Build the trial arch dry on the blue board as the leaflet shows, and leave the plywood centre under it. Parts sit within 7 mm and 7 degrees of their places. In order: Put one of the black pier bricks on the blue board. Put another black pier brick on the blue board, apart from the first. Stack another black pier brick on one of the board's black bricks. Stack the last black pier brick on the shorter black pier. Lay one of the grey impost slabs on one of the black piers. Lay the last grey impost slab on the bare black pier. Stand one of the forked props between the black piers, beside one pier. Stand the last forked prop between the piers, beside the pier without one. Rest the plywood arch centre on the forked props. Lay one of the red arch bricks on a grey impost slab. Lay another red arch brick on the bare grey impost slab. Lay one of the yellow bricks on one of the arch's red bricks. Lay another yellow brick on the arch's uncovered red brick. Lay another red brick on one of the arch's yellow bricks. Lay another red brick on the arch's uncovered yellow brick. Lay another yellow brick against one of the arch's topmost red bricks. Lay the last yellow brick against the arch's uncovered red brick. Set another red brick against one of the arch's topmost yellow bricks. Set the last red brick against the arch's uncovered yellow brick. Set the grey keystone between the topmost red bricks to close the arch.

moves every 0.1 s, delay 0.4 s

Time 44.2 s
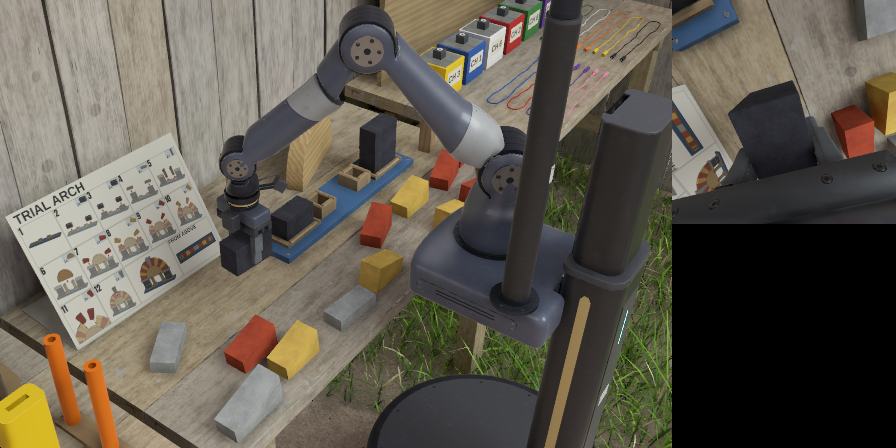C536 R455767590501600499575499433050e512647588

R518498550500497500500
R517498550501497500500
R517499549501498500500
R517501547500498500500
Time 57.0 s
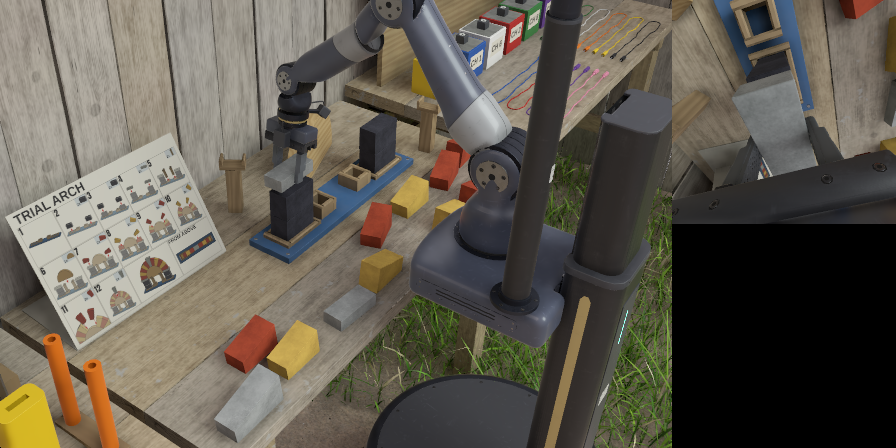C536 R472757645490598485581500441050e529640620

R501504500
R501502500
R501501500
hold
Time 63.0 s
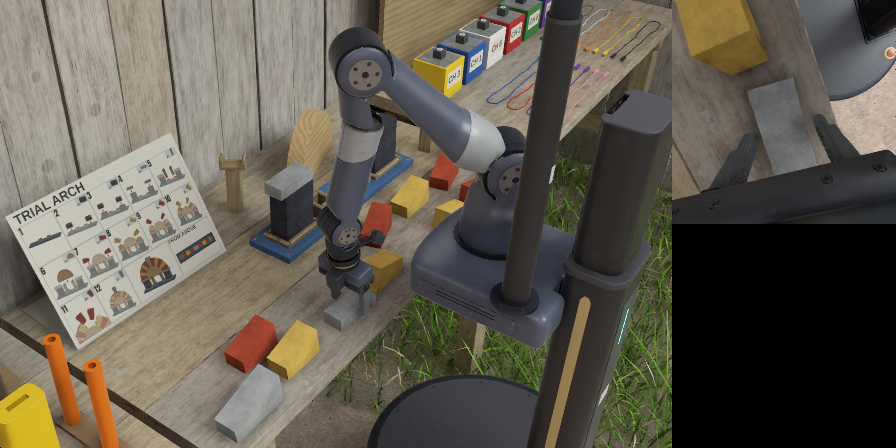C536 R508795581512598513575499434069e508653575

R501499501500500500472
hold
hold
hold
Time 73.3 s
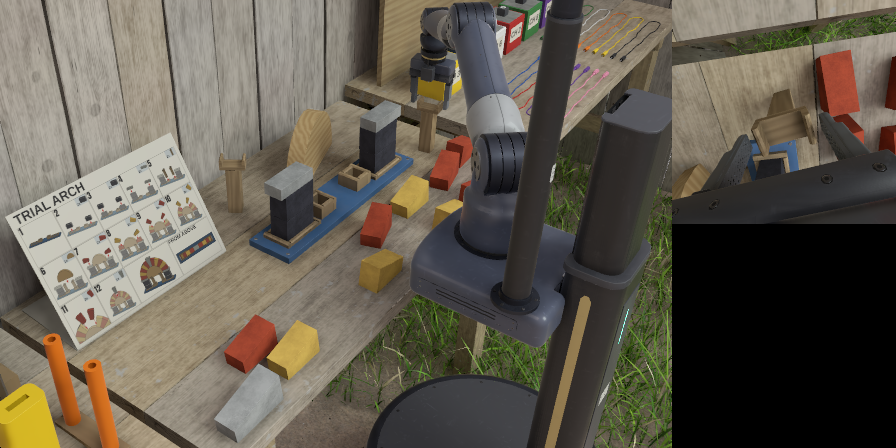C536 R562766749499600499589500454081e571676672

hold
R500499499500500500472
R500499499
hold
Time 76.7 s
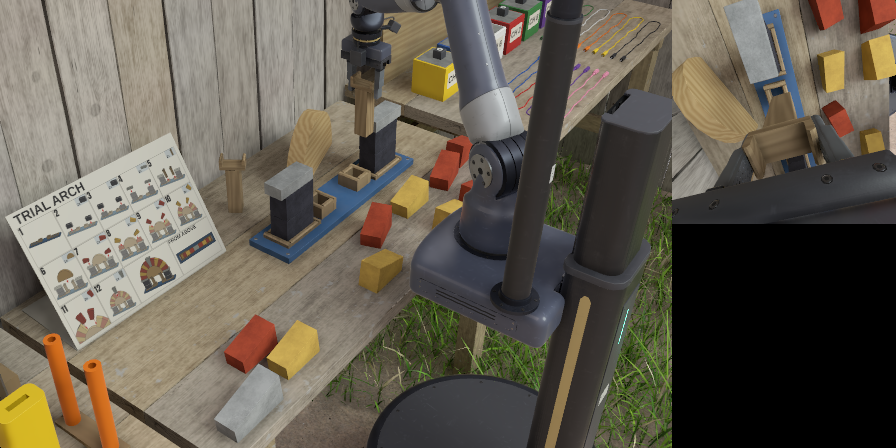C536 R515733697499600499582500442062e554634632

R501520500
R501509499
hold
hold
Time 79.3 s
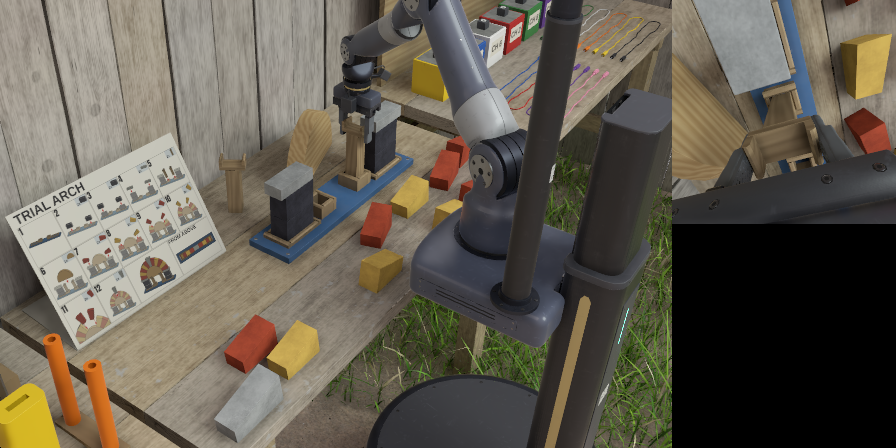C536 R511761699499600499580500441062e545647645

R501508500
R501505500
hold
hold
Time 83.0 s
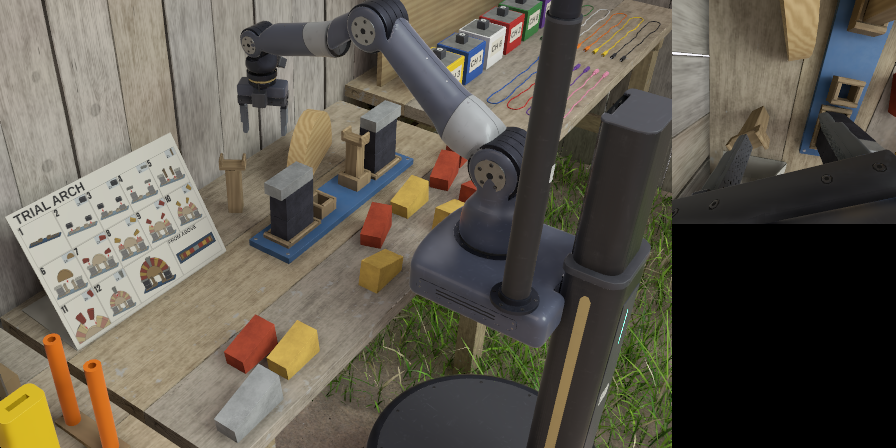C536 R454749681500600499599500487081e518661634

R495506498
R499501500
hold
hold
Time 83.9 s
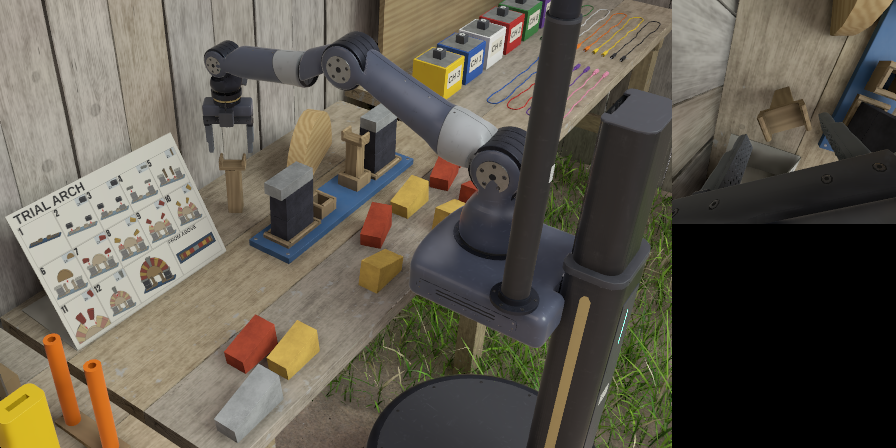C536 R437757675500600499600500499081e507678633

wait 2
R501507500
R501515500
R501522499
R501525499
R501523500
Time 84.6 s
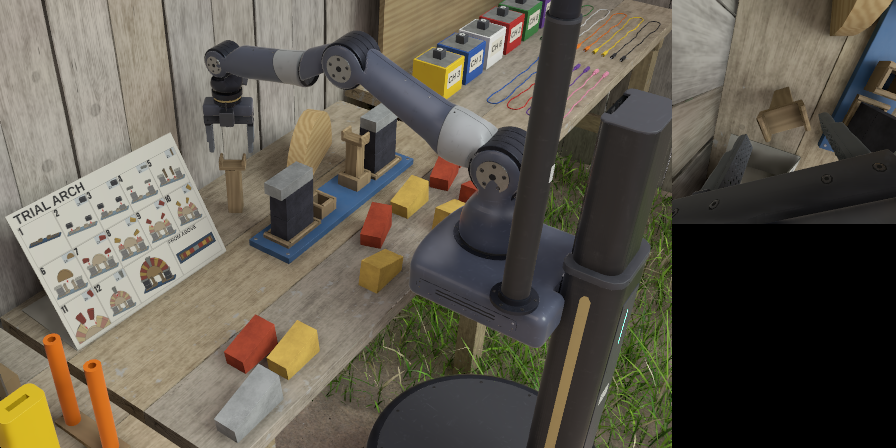C536 R437758675500600499600500499081e507678633

R501518500
R501511500
R501505500
R501501500
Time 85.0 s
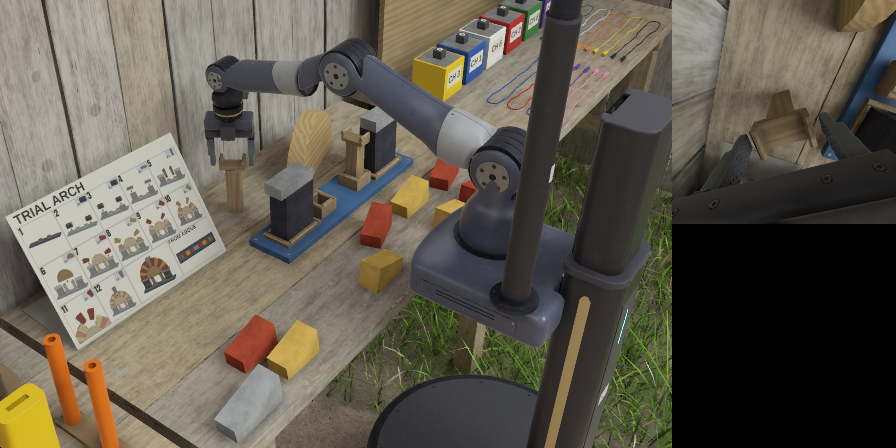C536 R437768675500600499600500499081e506682633

hold
hold
R501499500501500500472
hold
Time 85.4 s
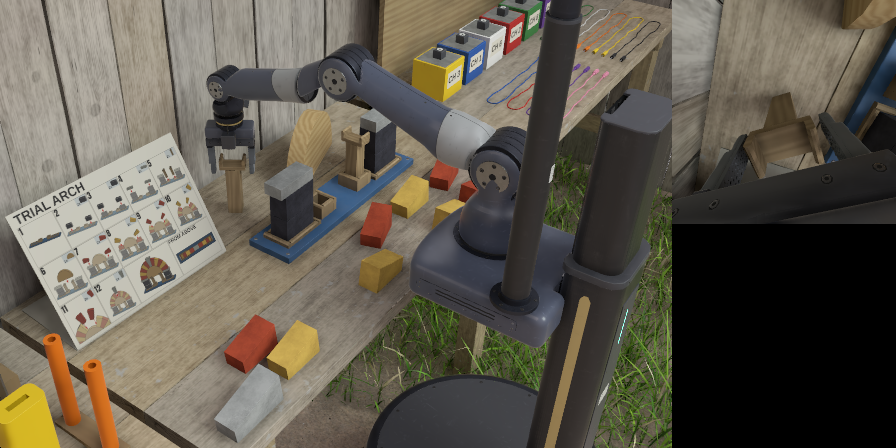C536 R437772675500600499600500499081e505685634

hold
hold
hold
hold
hold
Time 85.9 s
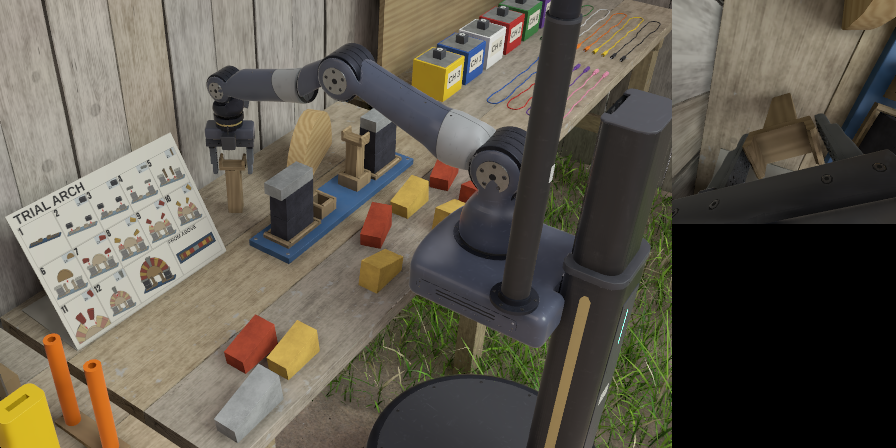C536 R437772675500600500600500499068e505685634

hold
R501494500
R501488500
R503478501500502501500
R506469502500504500500
R516462505500509500500
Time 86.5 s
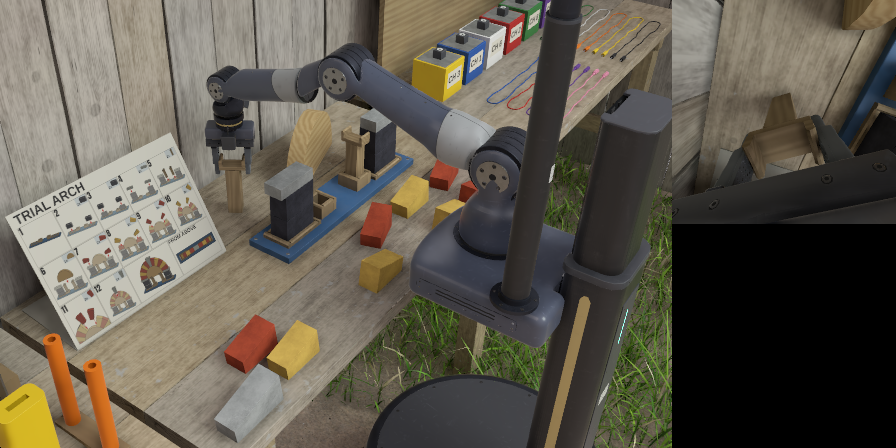C536 R437772675500600500600500499062e505685634

R527460506500514500500
R539466504500516500500
R547476499499516500500
R553485495499516500500
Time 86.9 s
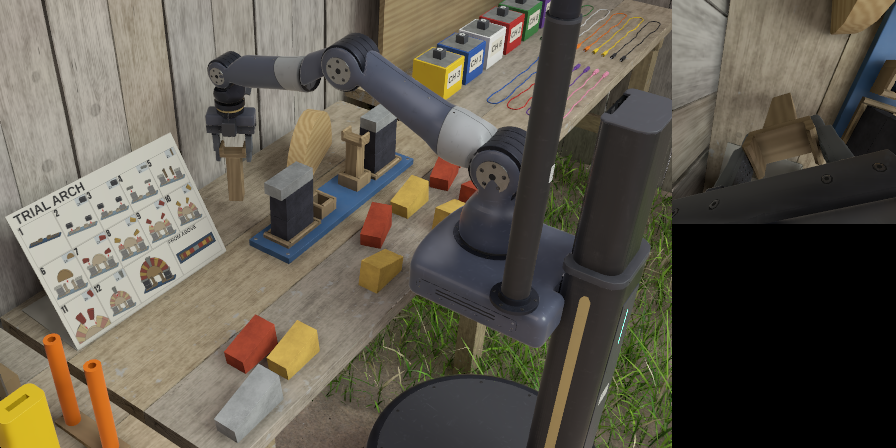C536 R439762676500600500600500494062e507679633

R554493492500516499500
R554500489500517499500
R551505488500516500500
R547509487500514500500
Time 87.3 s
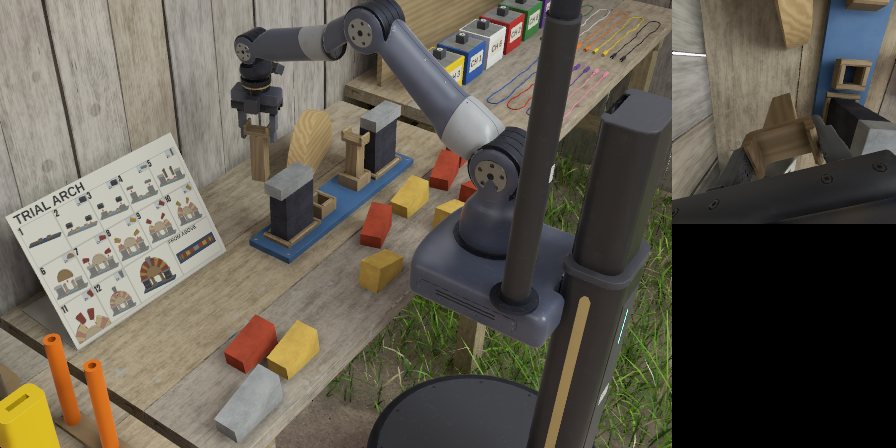C536 R456749677499600499596501471062e518659632

R539511488500511499500
R528512491500507499500
R517510494
R508506497
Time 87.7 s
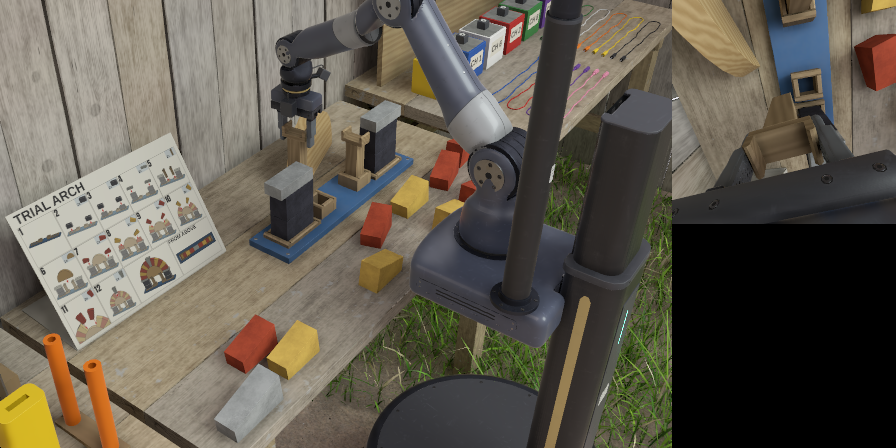C536 R479750672499600500585501448062e531644628

hold
hold
hold
R501503499500501500500
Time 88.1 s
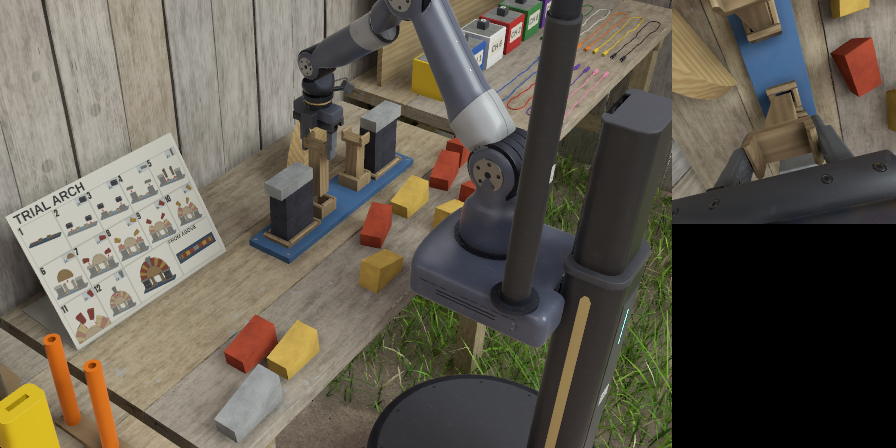C536 R490755669500600500581500441062e536640627

R501507499
R500509499
R500508499
R501507500500500501500
R501507500
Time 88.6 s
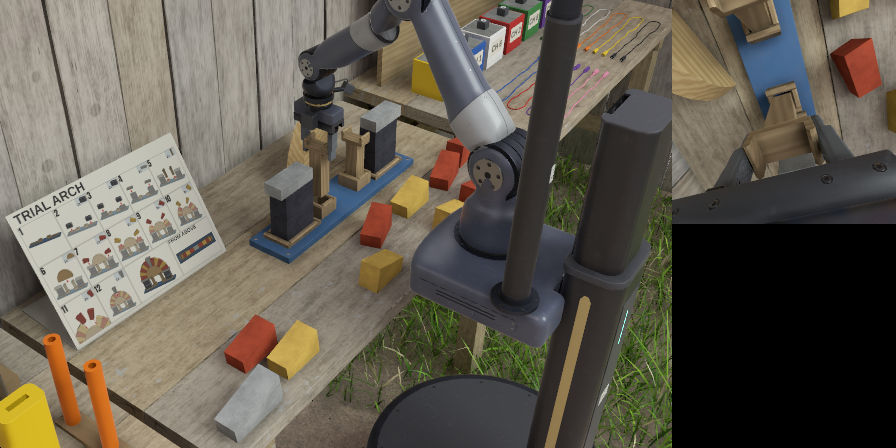C536 R490756669500600500580500440062e535640627

hold
hold
hold
R501505500
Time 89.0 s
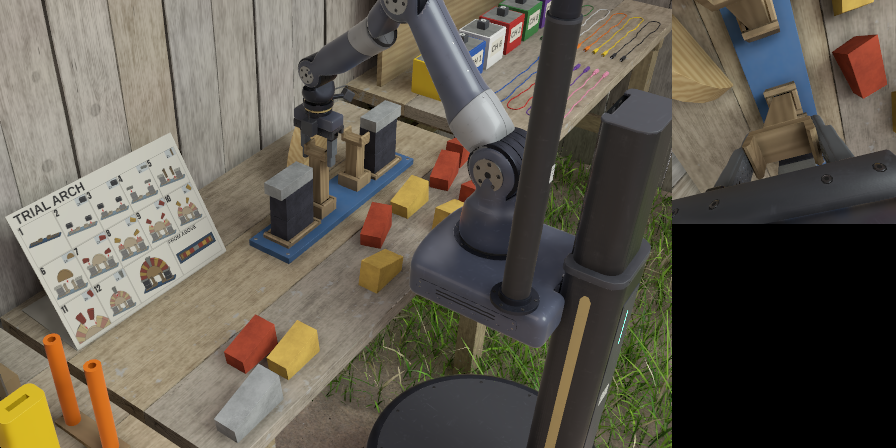C536 R489760668500600500580500440062e534642629

R501511500
R501513500
R501511499
R501508499
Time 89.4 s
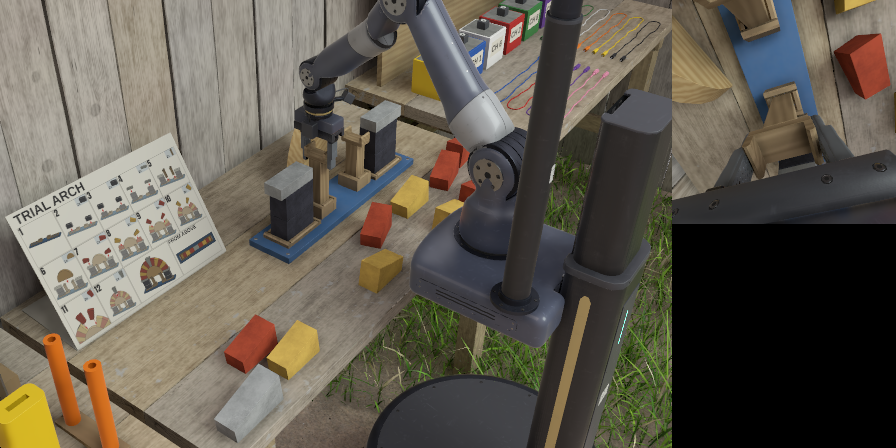C536 R489761669500600500580500440062e533642629

R500504500
R501501500
hold
hold
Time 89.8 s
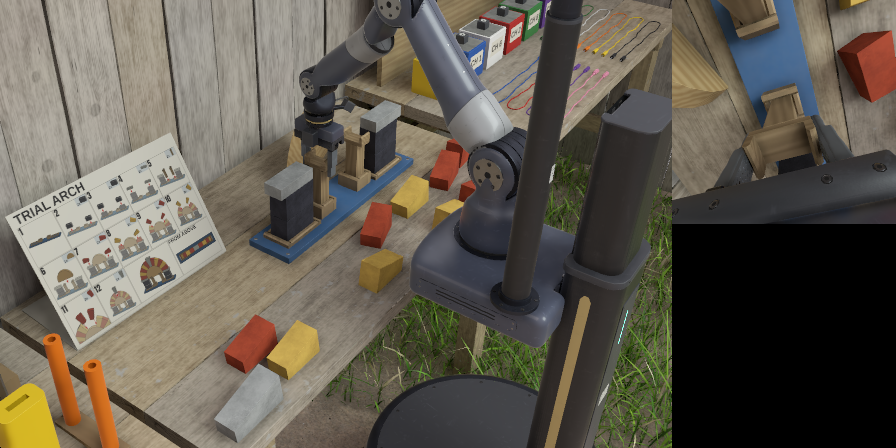C536 R489767668500600500580500440062e531645631

hold
R500500499500500500516
hold
R501499500
hold
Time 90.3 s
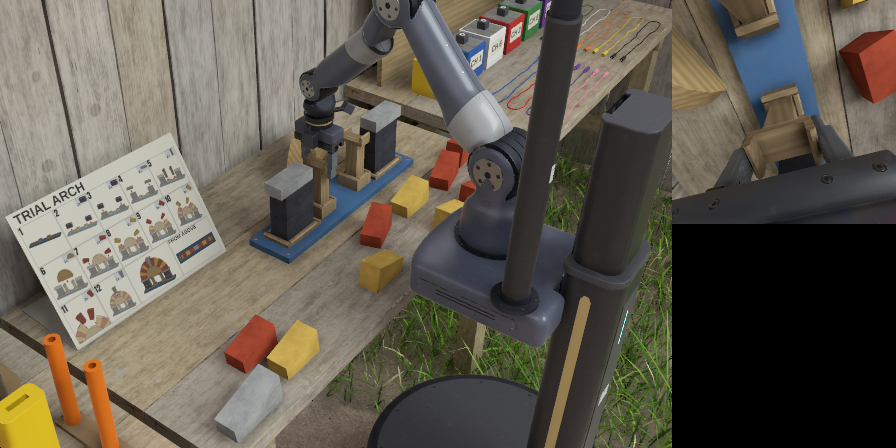C536 R489768669500600500580500440062e531646631

hold
hold
hold
R501495500
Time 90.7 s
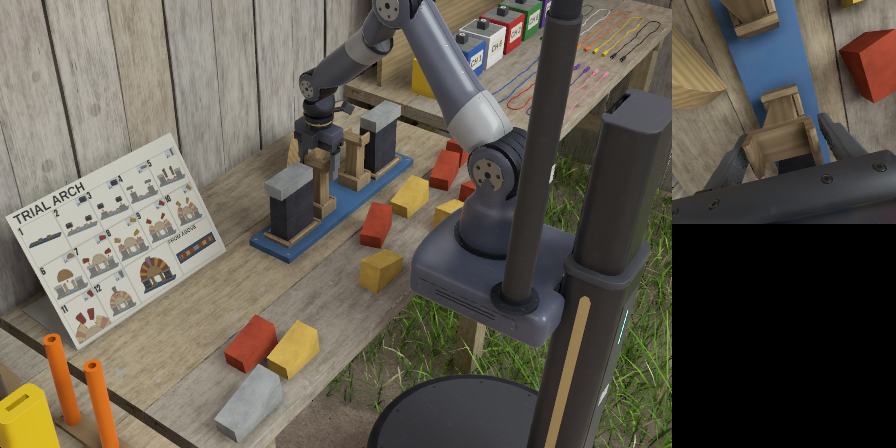C536 R489768669500600500580500440078e531646631

R501490500
R501481499
R500473500
R500466500
R500462503500499500500
R500465512500497500500
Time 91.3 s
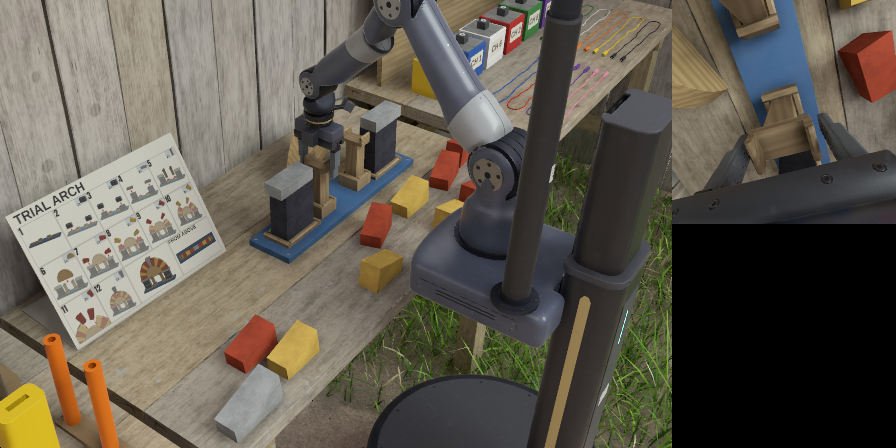C536 R489766669500600500580500440078e532645631

R499474524500496500486
R496484537500494500500
R495493545499492500500
R495500549499491500500
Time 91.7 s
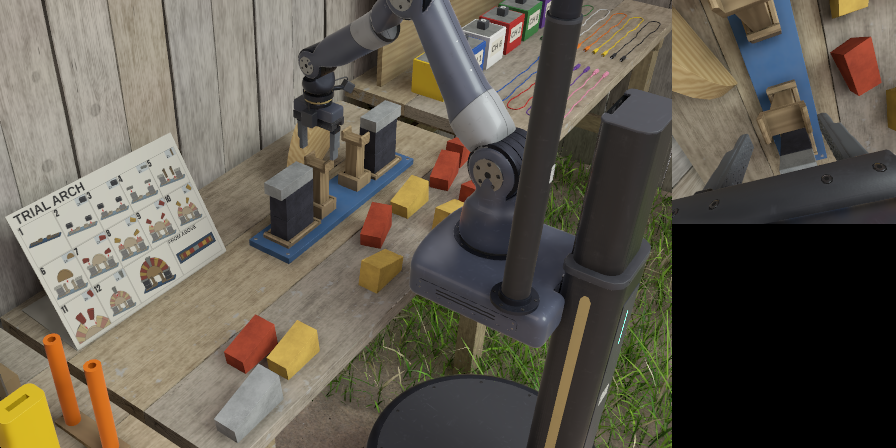C536 R489752669499600500580501441078e537638626

R495505549500492500500
R495508549501492500500
R495510548501491500500
R495511547500491500500
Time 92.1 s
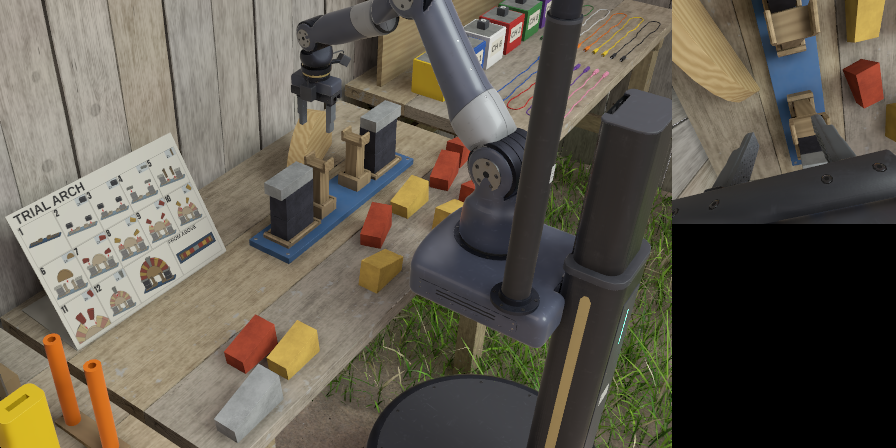C536 R487744684499600499586500448064e537642632

R495513546500492500500
R495515541501493501500
R496514533501495501500
R497512521
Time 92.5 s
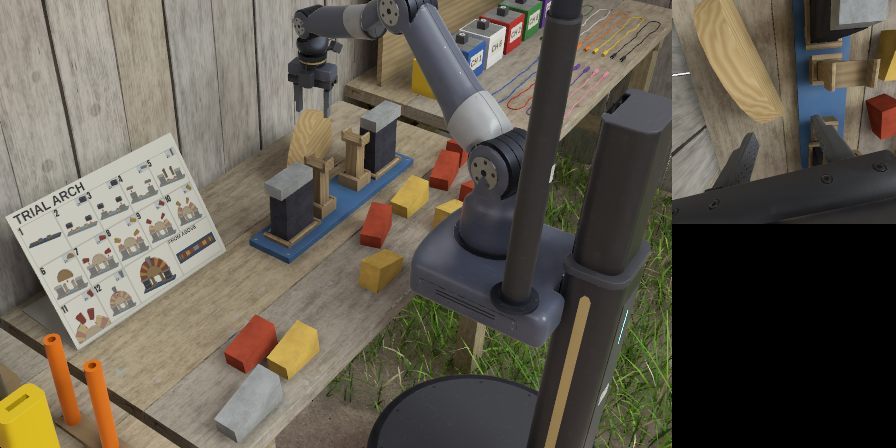C536 R485748706500600499592500460064e533656645

R499512512501499500500
R500507505
hold
hold
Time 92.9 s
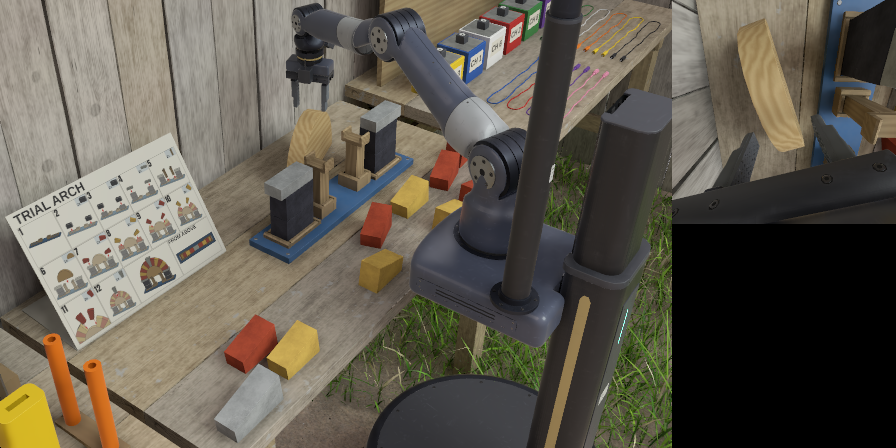C536 R482754723500600499595500470064e531677657

hold
hold
hold
R500499499
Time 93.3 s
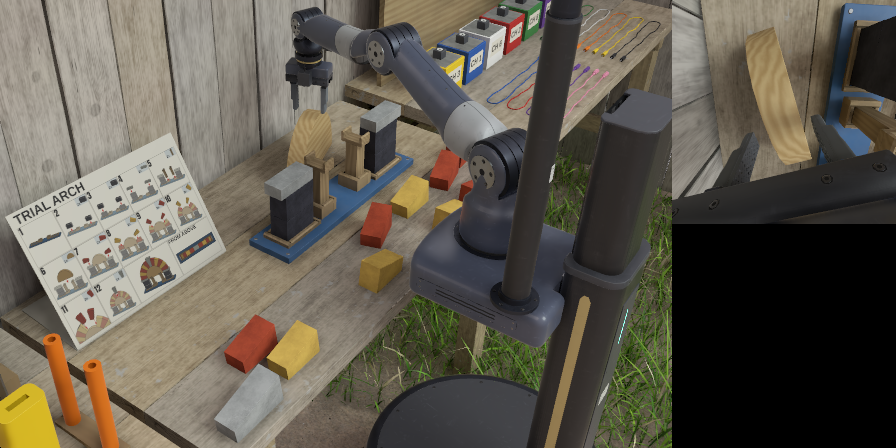C536 R482758727500600499596500471064e530684659

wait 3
R500511499
R500523499
R501533499
R501535499500499501500
R501529499
R500519500
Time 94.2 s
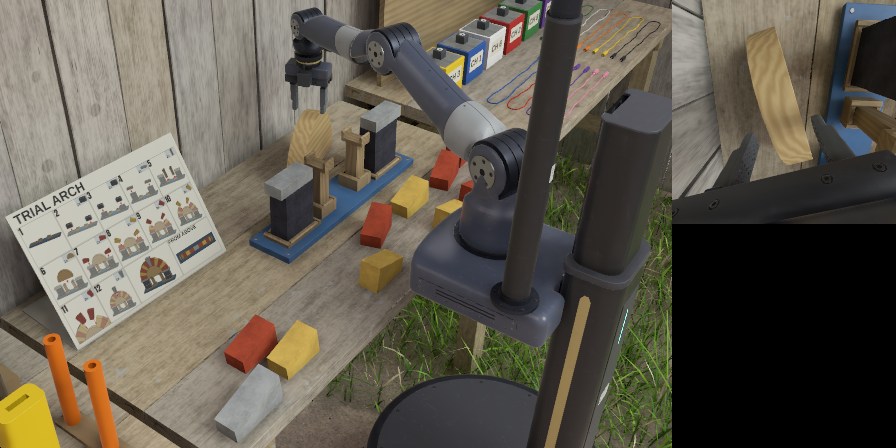C536 R482759727500600500596500471064e530684659

R500511500
R501506499
hold
hold
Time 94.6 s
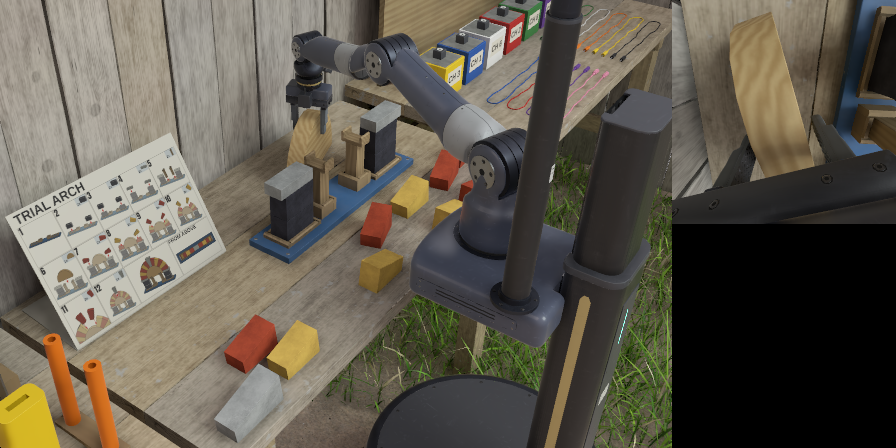C536 R482774726499600499596501472064e529691660

hold
R500499500500500500472
hold
hold
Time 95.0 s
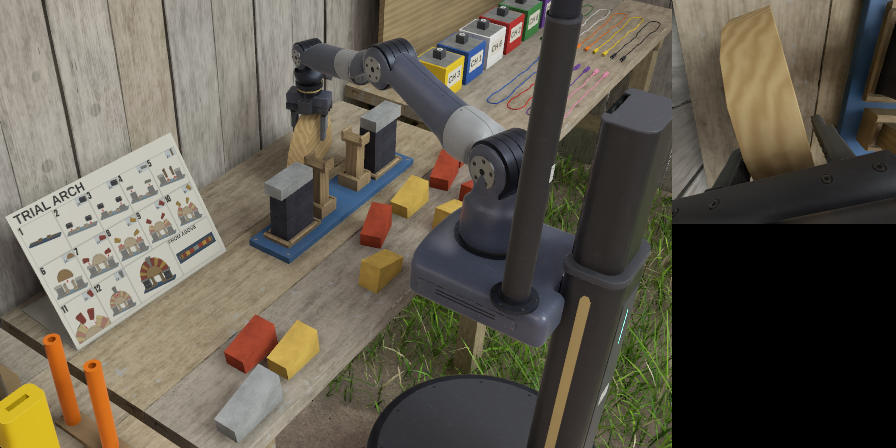C536 R482777726499600499596501472064e529693661

hold
hold
hold
hold
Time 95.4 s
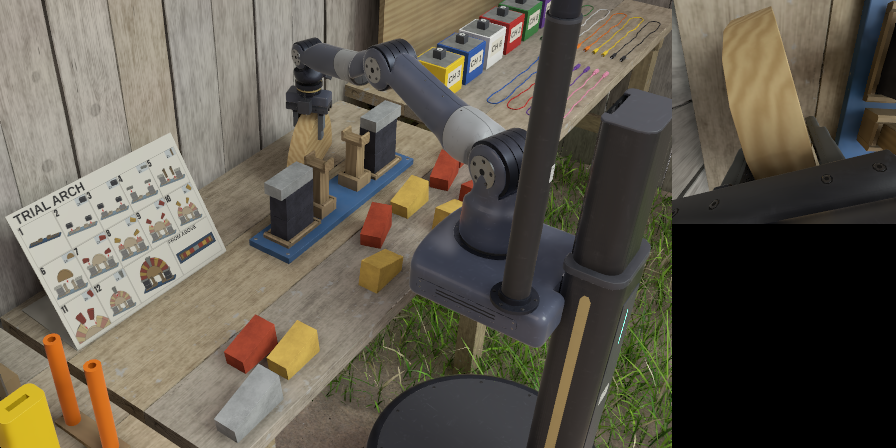C536 R482777727499600499596501472047e529694661

hold
R501494499
R501487499
R500477500
R501469500
R501459499
R501451499
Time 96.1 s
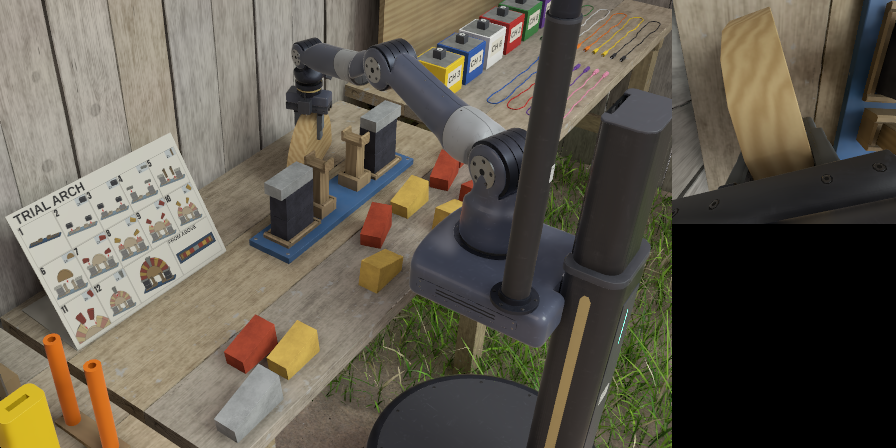C536 R482777726499600499596500472045e529693661

R502448496500502500500
R504449492500504500500
R507450484500506500500
R510454476500508500500
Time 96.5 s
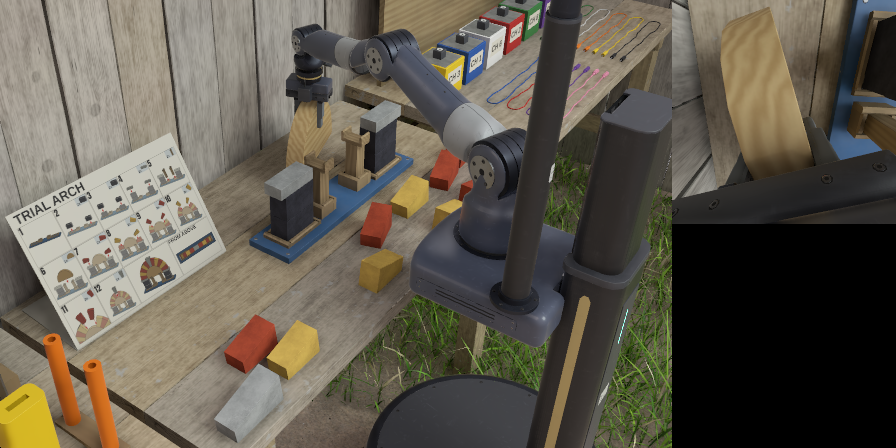C536 R482766726499600499596501472045e529686660

R513458470500509500500
R515463466500508500500
R517469462500508500500
R518474459500509500500
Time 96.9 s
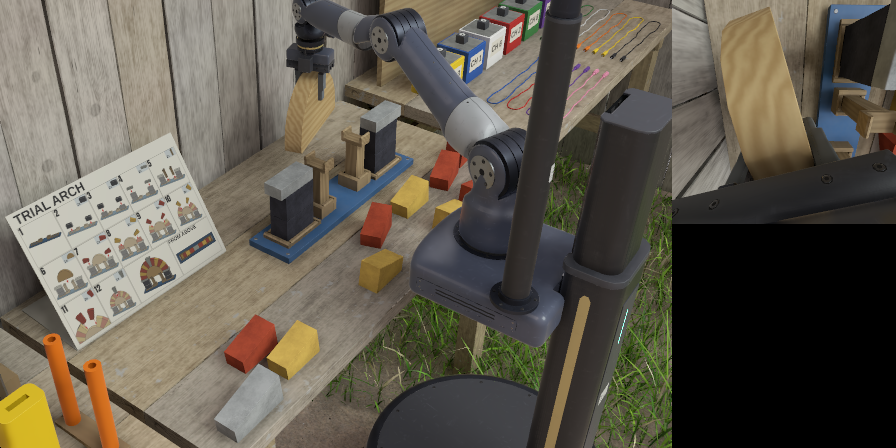C536 R483745723499600499594500467045e532672655

R519480457500509500500
R520485456500508500500
R518494460500507500500
R514502467499505500500
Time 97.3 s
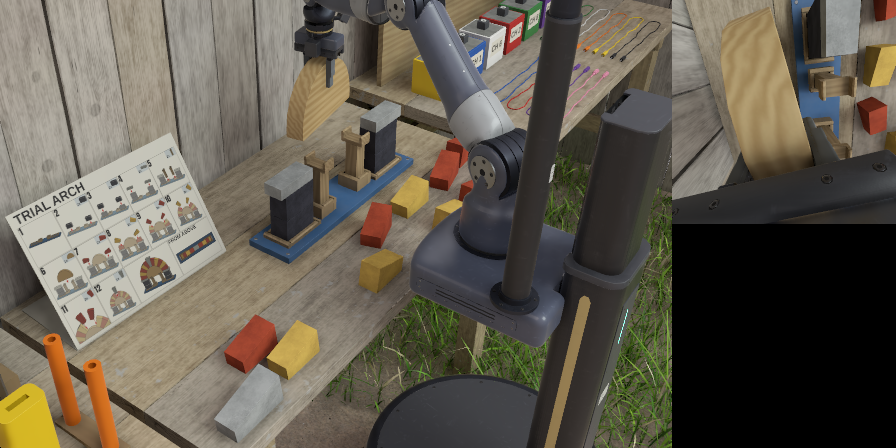C536 R489730709499600499589501454045e539650643

R510507478499503499500
R506508488
R503505495
hold
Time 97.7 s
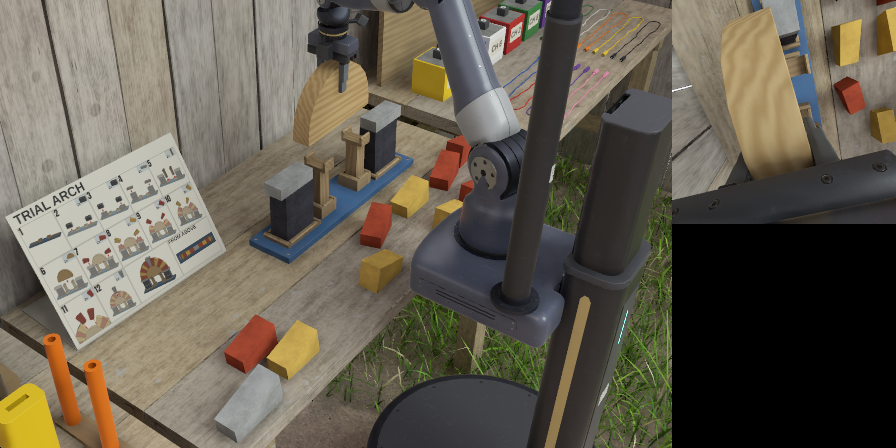C536 R498725690499600500582501443045e547635629

hold
hold
R500501500
R500506500500501501500
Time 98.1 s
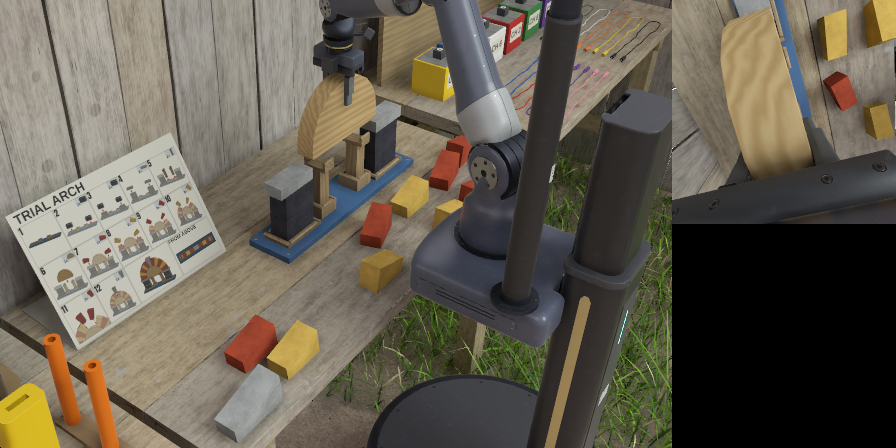C536 R500729684500600499581500441045e548632626

R501508499
R502506499
R501506499
R501507499
R501508499
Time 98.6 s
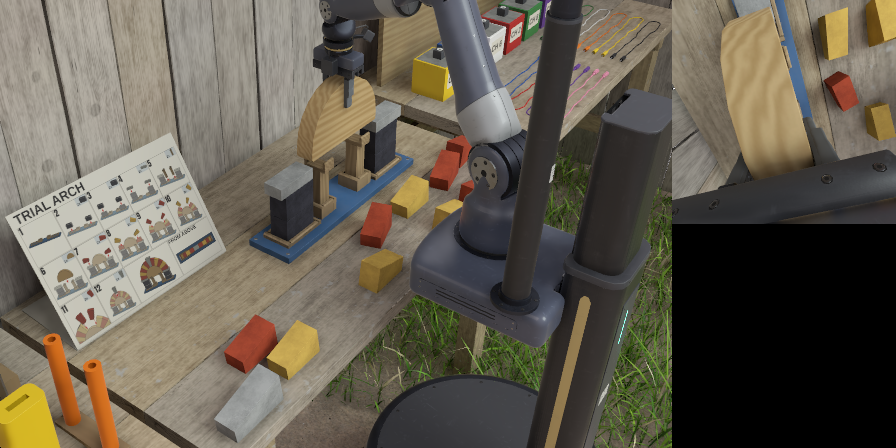C536 R500731684499600499580500441045e548633626

R501507500
R501506500
R501504499
R501501499
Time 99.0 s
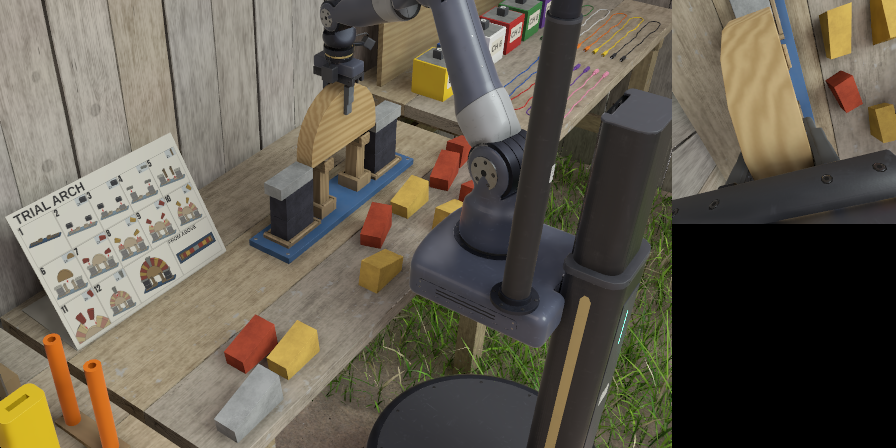C536 R500735684499600499580500440045e547634627

hold
hold
R501500500500500500516
hold
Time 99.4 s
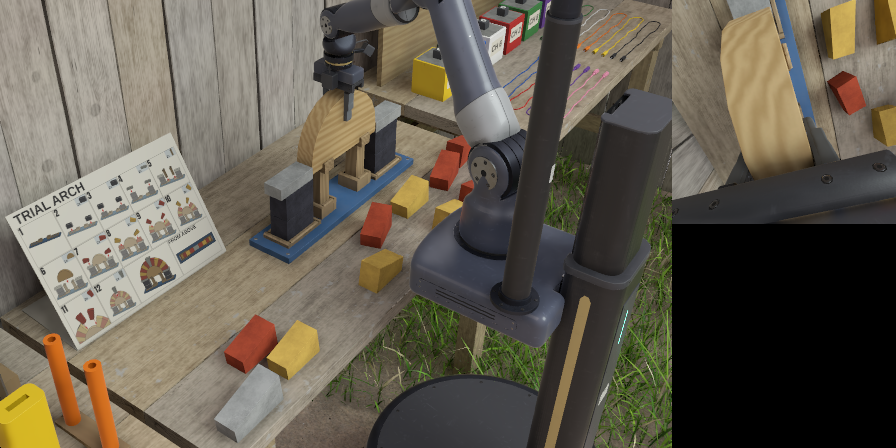C536 R500739684499600499580500440045e546635629

hold
hold
R501500499
hold
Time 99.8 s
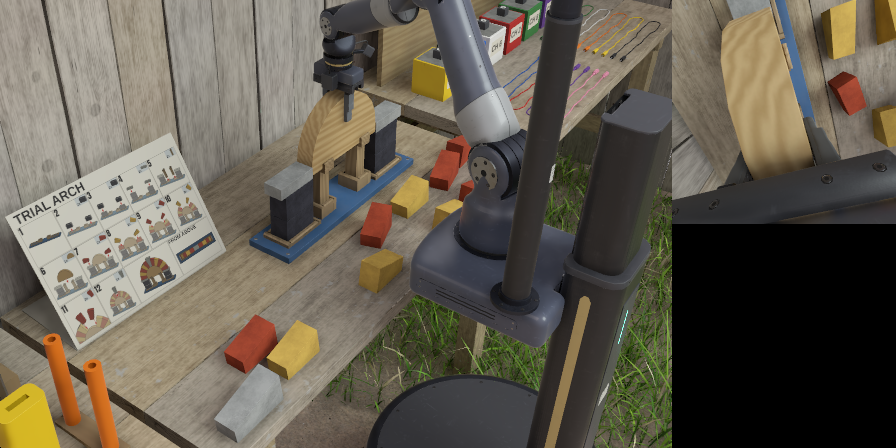C536 R500739684499600499580500440051e546635629

hold
R501495499
R501490499
R500485500
R501480500
R501472500
